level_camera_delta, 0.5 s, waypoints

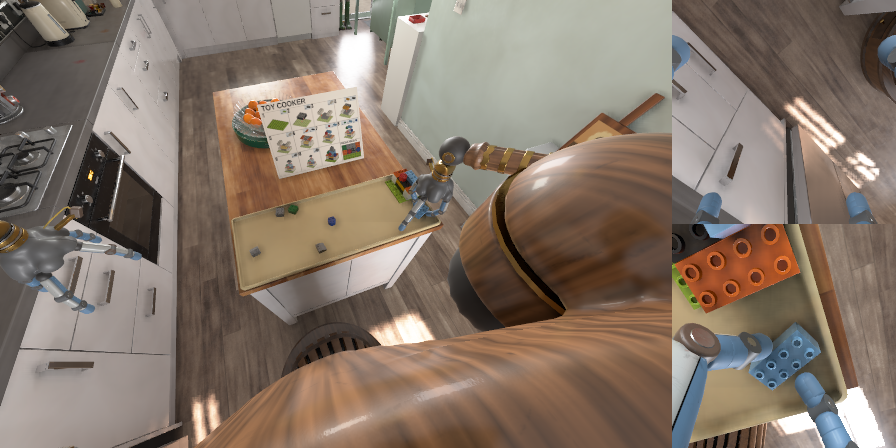R 347 728 523, 0 100 -1, 70 -1 -71, 36, tips 0 -28 179, 146 0 158, 0 28 179, -146 0 157. L -684 603 217, 0 100 0, 91 0 42, 195, tips 0 110 179, 110 0 179, 0 -110 179, -110 0 179. Camera 766, 0 85 53, 100 0 0

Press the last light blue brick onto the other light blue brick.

R500507500500500500501t500501500i500500500m500499500r500500500 L500500500500500500500
